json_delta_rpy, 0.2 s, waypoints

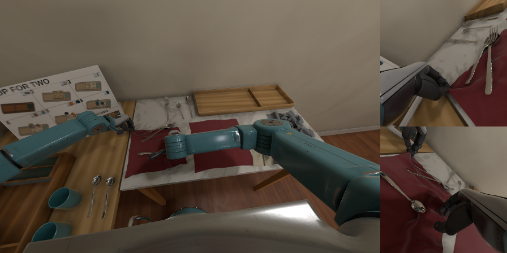R 422 22 867, 0 0 -100, 100 0 0, 26, tips 15 26 124, 21 68 125, 4 68 125. L 554 251 860, 1 -9 -100, -98 21 -2, 0, tips 14 -51 120, 22 -55 126, 4 -51 124. Base. Camera 127 -9 1402, 60 -8 -79, -13 -99 0

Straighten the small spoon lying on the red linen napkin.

{"right": {"position": {"x": 0.0, "y": -3.7, "z": -11.2}, "grip": 0.29, "thumb": {"thumb_x": 0.0, "thumb_y": -1.5, "thumb_z": 0.0}, "index": {"index_x": 0.0, "index_y": 0.1, "index_z": 0.0}, "middle": {"middle_x": 0.0, "middle_y": 0.1, "middle_z": 0.0}}, "left": {"position": {"x": -0.2, "y": 0.2, "z": 0.5}, "rotation": {"roll": 0.2, "pitch": 0.2, "yaw": 0.9}, "thumb": {"thumb_x": 2.4, "thumb_y": -4.7, "thumb_z": -2.0}, "index": {"index_x": -1.8, "index_y": 12.6, "index_z": -5.2}, "middle": {"middle_x": 0.9, "middle_y": 2.6, "middle_z": -1.3}}, "base": {"forward": -0.2, "left": 0.1, "turn_left": 0.0}}
